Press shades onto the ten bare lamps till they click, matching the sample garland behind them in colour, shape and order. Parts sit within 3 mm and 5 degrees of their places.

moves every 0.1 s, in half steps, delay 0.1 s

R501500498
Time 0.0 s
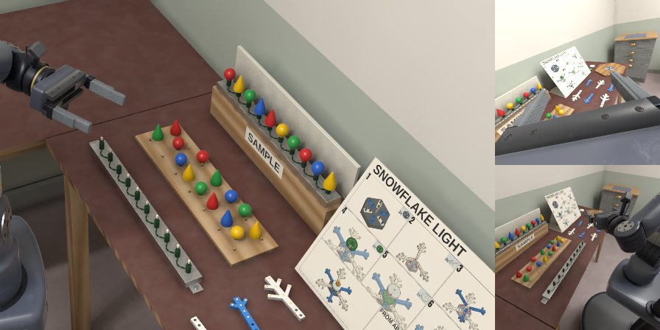C542 R466743550591511459460488409110e413686507

R503502499502500501500
R504516501506502506500
R507540504516506514500
R510566508528510522500
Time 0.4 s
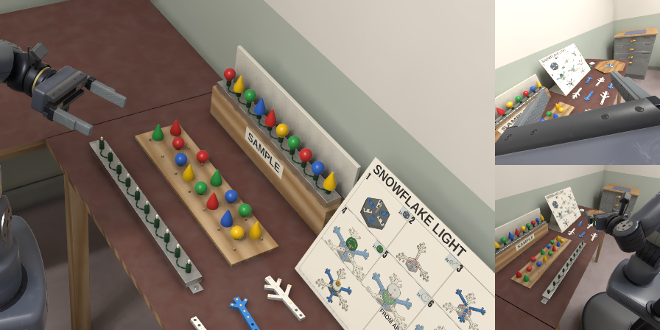C542 R467748551589518458459491409110e413686509

R509590511541518530500
R502610520553526537500
R494622532567534539500
R485624546577546540500
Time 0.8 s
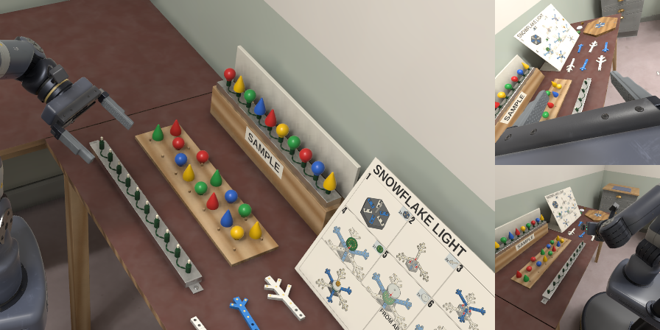C542 R468770556572555458443513419110e414686515

R479618563584558538500
R481604582587568535500
R489582597589574532500
R503558604585580528500
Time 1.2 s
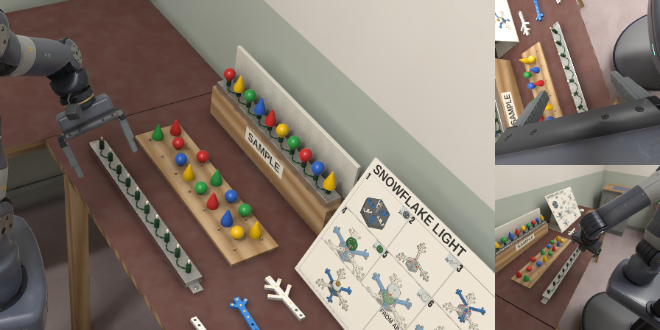C542 R464793573536591480409530471110e419688523

R520536606580582525500
R535518598571578520500
R542504582560568516500
R544494559547554511500
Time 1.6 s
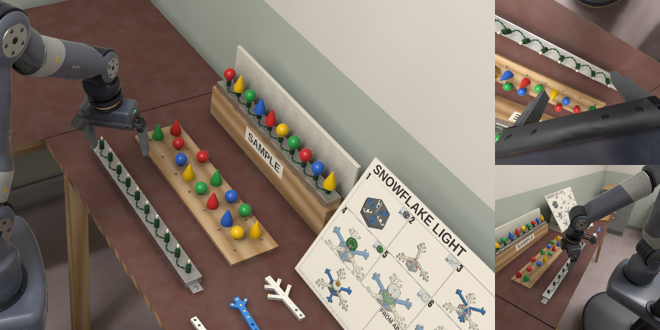C542 R470798594519597515409512539110e425689528

R537492540535540508500
R523494520520522504500
R508496507508508503500
hold
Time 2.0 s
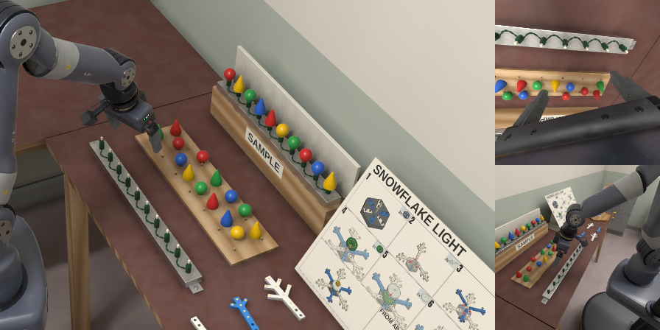C542 R476797600519594528418500557110e427690529

hold
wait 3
R499498496
hold
hold
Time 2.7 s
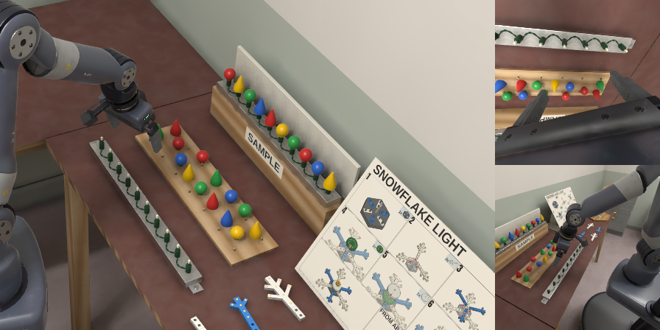C542 R476797600519594528418500557110e427690528

hold
R513502517500500500460
R531506540500500500460
R546518557500500500460
